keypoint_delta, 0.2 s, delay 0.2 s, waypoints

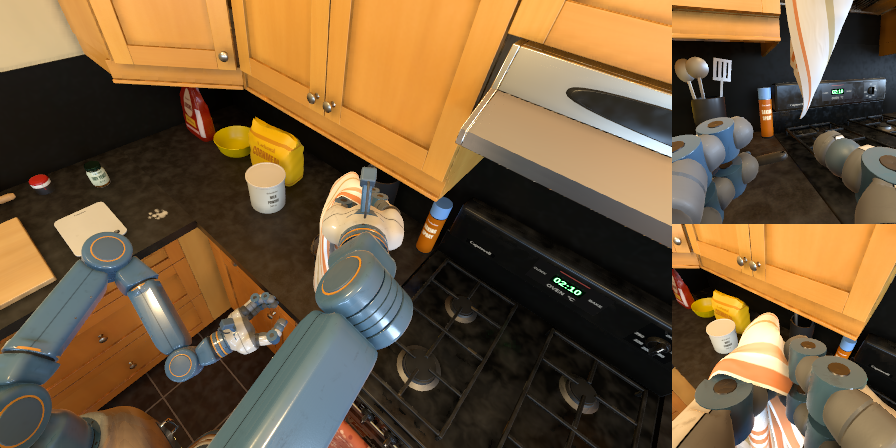R 68 348 357, 9 34 94, 100 0 -9, 0, tips 0 -8 116, 17 9 120, -18 7 119. L -95 736 363, 85 -21 48, 49 0 -87, 40, tips 0 32 115, 15 -30 118, -15 -30 118. Camera 1870, 6 74 67, 100 -8 0

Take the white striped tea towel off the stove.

R501499500498502500498502500t500519485i498482490m502486491 L505500501502500497498500504t500500500i500499500m500499500
